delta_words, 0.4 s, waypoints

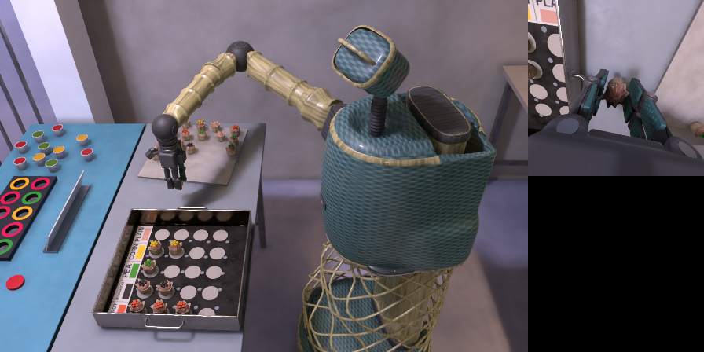R -369 1133 1310, 0 100 0, 23 0 97, 36. Base. Camera 1261, -3 65 76, 100 5 0

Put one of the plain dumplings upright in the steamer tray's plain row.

R left 44 down 12 near 119 ccw 9 close 1 B500500500
